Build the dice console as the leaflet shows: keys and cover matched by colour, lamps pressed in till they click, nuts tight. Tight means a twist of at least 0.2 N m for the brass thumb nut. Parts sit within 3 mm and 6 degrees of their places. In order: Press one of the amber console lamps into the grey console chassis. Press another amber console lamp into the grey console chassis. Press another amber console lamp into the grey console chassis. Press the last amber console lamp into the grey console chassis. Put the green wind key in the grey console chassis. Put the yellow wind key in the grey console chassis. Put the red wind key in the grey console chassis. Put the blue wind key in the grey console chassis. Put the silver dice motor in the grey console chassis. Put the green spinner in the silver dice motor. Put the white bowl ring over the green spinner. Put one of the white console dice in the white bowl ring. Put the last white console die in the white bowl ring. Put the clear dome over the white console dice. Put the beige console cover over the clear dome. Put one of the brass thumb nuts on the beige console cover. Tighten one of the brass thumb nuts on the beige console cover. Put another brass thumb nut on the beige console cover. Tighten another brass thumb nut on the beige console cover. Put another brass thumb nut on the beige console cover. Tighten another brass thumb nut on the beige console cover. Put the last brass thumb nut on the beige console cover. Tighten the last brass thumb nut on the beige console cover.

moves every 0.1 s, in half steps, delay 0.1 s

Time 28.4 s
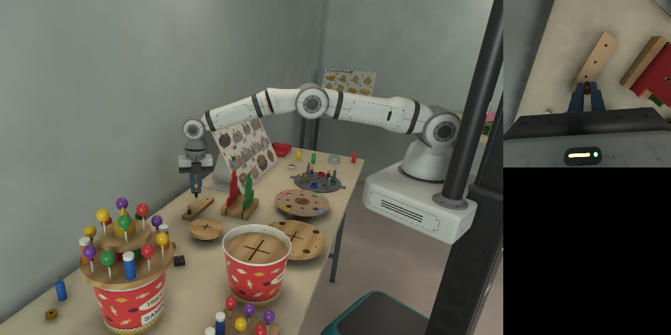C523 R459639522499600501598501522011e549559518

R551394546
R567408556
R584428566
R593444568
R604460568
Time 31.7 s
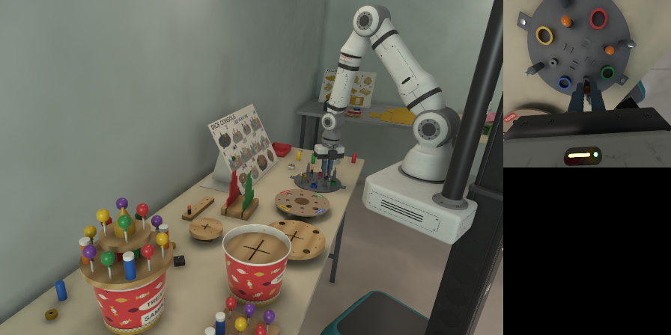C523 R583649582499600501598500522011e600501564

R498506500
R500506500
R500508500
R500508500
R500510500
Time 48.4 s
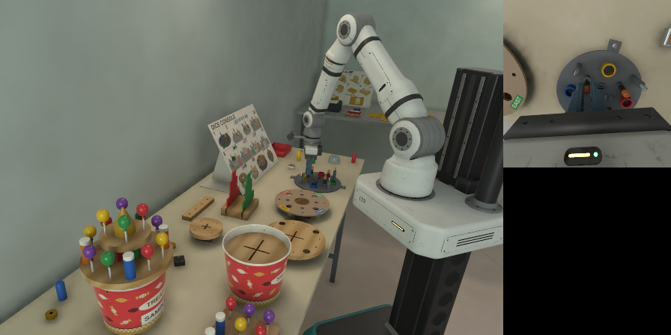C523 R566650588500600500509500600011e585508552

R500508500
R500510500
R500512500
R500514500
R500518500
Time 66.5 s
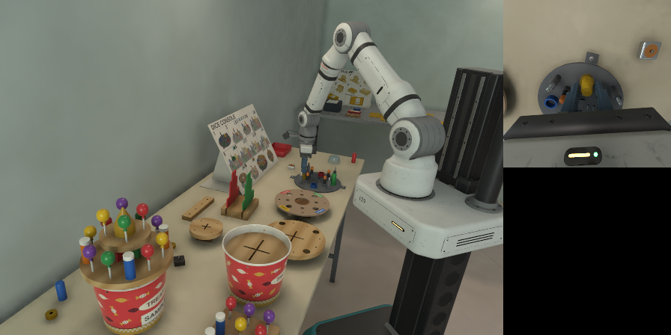C523 R563652600500600501509499600027e584514557

R509458506
R524456520
R549462540
R571472559500500500508
R587480571
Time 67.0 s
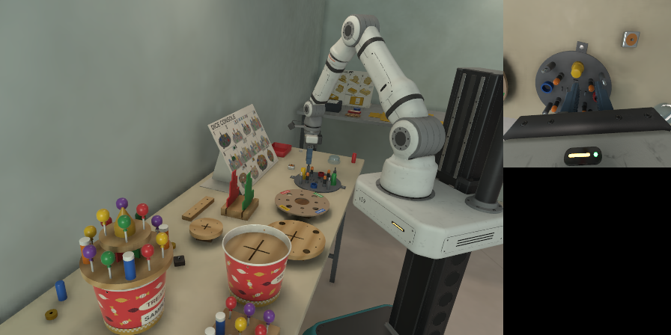C523 R570642605500600501509500600027e589508554

R594486576
R596490577
R596494577
R595496579
R595498579
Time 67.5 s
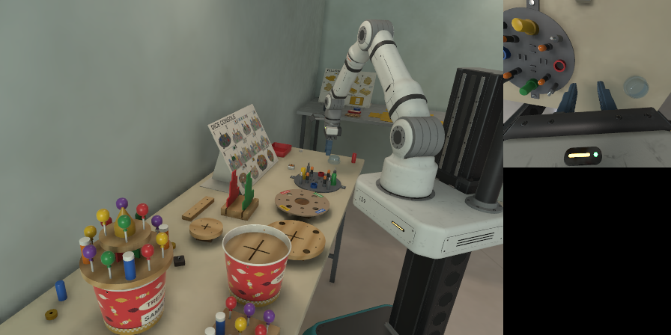C523 R595639625500600500509500600035e604512562

R596500577
R596502577
R596506577
R590508574
R578512565
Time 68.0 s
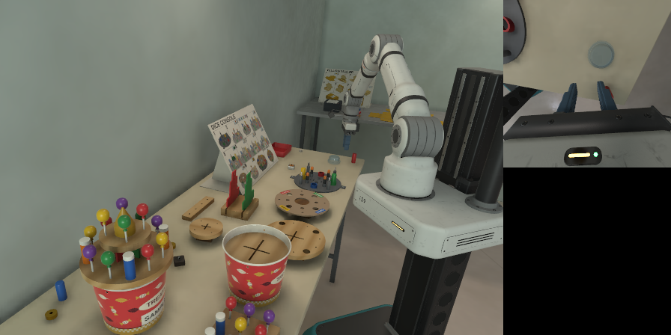C523 R620639646500600500509500600035e619523571

R560514550
R540514532
R521512517
R506506508
R502502502
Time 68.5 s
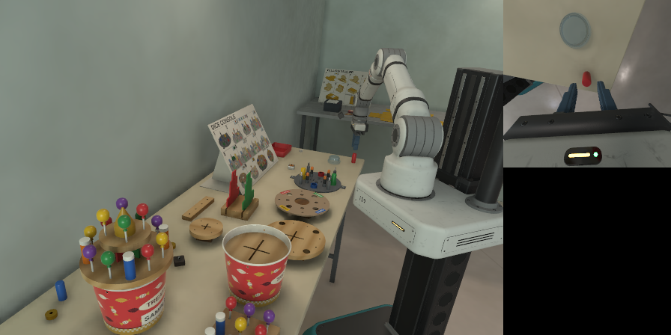C523 R632643655500600500509500600035e626534577

hold
hold
R500508498
R503520495
R505538495
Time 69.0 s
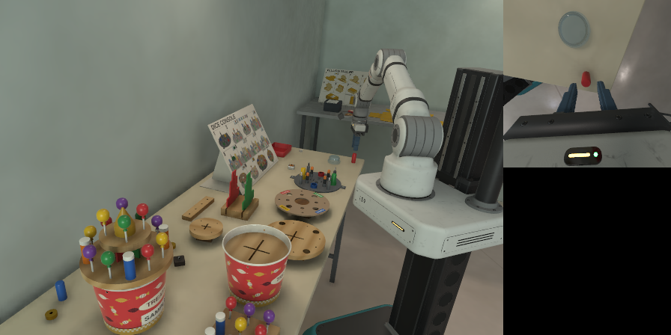C523 R633644655500600501509499600035e626535577

R505548497
R502544498
R500528500
hold
R500504500
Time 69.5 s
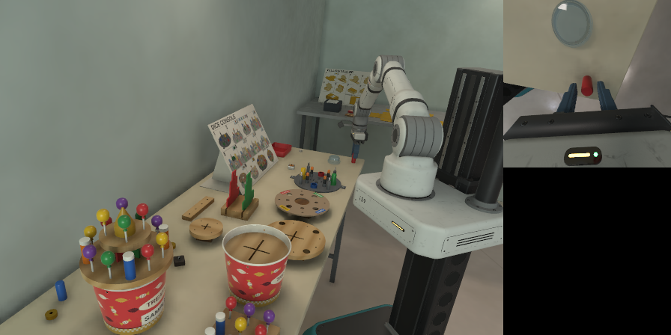C523 R633654655500600500509500600035e627540579

R500500500500500500466
hold
hold
hold
hold
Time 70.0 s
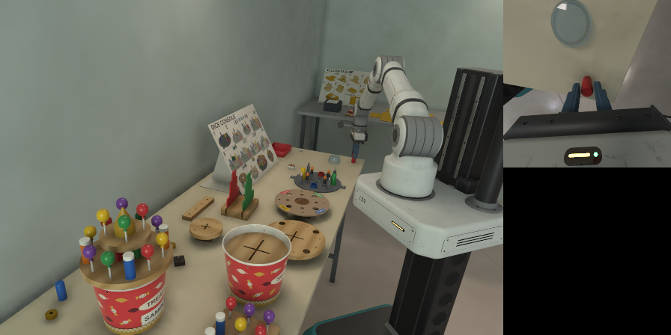C523 R633654655500600500509500600020e627541579

hold
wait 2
R497486497
R490472492
R468460470
R443460444
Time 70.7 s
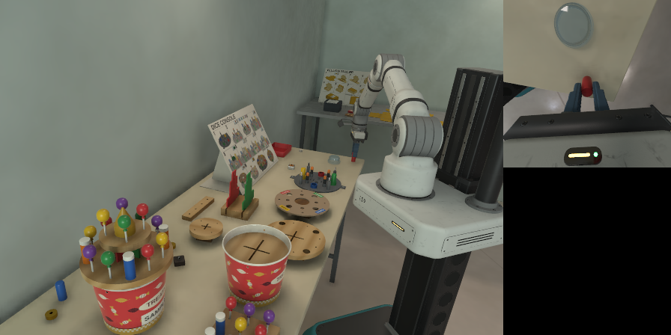C523 R633651654500600501509499600019e627538578

R421466425
R409476412
R404486407498500500500
R402492406
R402496406
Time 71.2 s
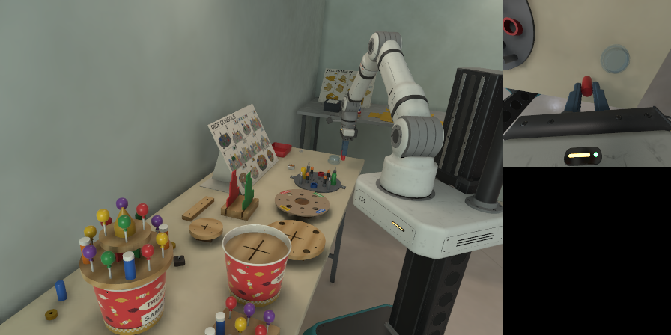C523 R612644635500600501509499600019e615519569

R404500409
R413506415
R424512428
R448516449
R469516473
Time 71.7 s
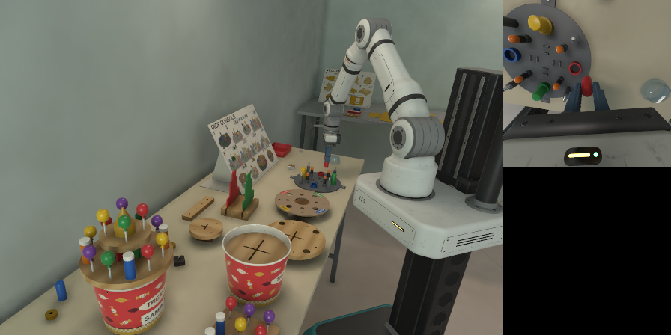C523 R588645612501600501509499600019e601510560

R488510489
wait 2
R500500500
hold
R500502498
R502504498
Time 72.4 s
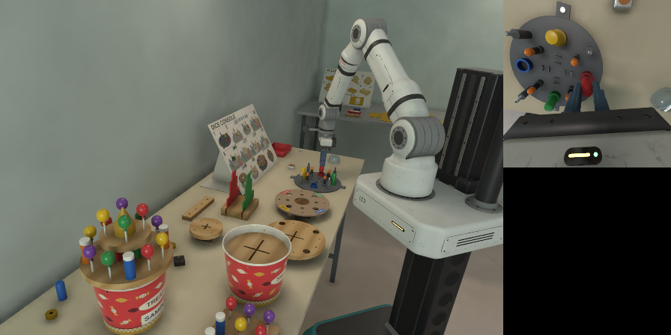C523 R584647608500600500509500600019e598510559

R502506498
R500508500
R500508500
R500508500
R500508500
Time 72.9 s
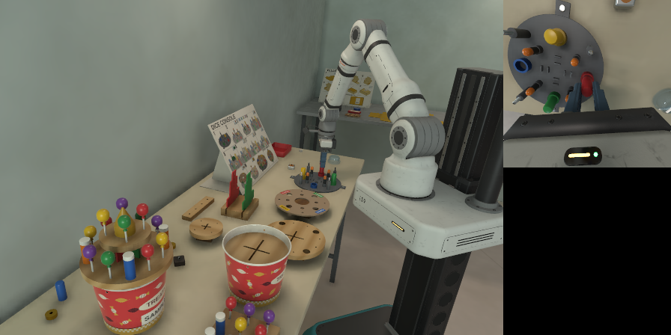C523 R585649608500600500509500600019e598511560

R500510500
R500510500
R500510500
R500512500
R500510500
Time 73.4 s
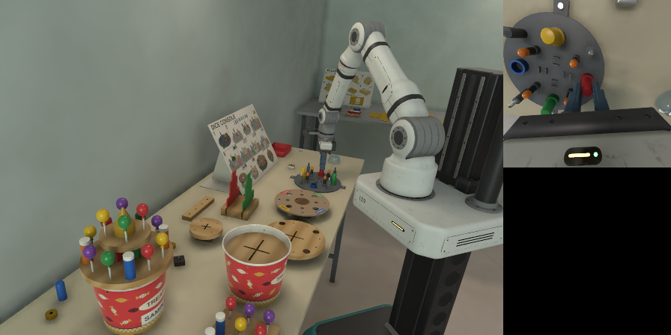C523 R585651608500600500509500600019e598513562

R500506500
hold
hold
R500502500500500500510
R500502500500500500508
hold
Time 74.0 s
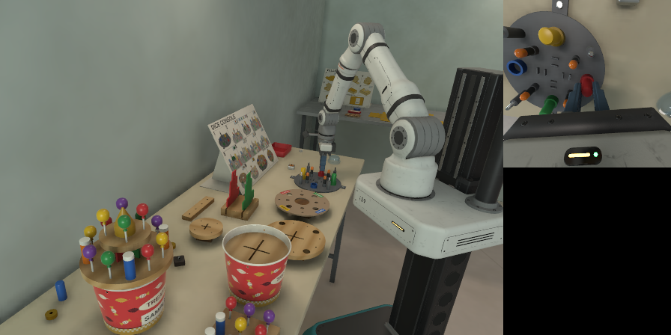C523 R585652608500600500509500600019e597514562

hold
R500494500
R500482500
R497466495
R493442484500504500500
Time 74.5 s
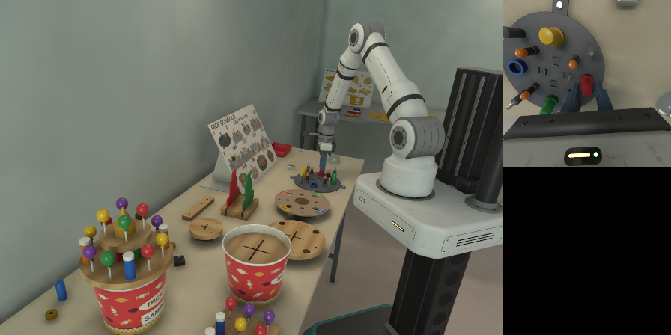C523 R585651608500600500509500600027e598513562

R485426466500508500500
R474426435500512500500
R464438406500516500507
R457452390500520500500
R456462384498522500500
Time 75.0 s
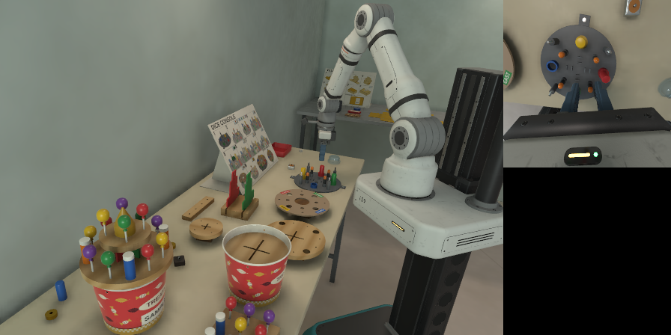C523 R579635595500600501517499598027e597498547

R457468382498522500500
R457472382498522500500
R454476383500524500500
R450478384500524502500
R446482385498522502500
